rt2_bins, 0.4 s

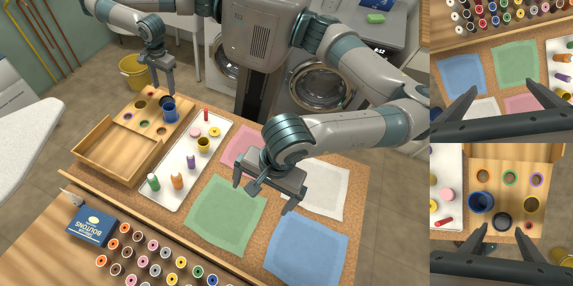R 401 -236 909, 0 0 -100, 0 -100 0, 72. L 658 306 1004, 0 0 -100, 0 -100 0, 128. Base. Camera 921 319 1585, -49 -29 -82, -53 85 2

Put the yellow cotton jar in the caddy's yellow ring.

0 151 185 136 129 128 128 112 128 128 128 128 128 128 0 128 128 128
